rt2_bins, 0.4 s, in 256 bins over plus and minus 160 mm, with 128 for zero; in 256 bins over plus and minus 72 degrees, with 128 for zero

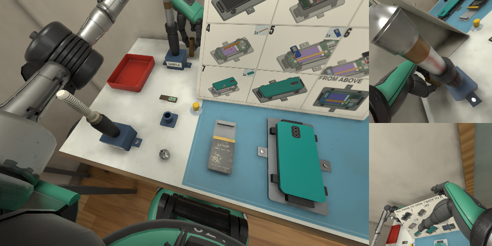R 477 -298 1223, 24 85 -48, 94 -33 -11, 96, tips 15 -12 123, 21 106 124, 4 106 125, -13 107 122, -28 104 102. L 649 143 843, 0 0 -100, 16 99 0, 11, tips 15 -33 124, 23 -61 125, 7 -58 125, -10 -40 63, -21 -39 57. Base. Head 16 45. Camera 203 22 1125, 43 20 -88, 26 -96 -8

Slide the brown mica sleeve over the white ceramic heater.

0 128 128 128 128 128 128 0 128 128 128 128 128 128 128 128 128 128 128 128 128 128 128 128 129 143 128 128 128 255 128 128 128 128 129 128 128 128 128 128 128 125 128 127 125 128 128 128 128 128
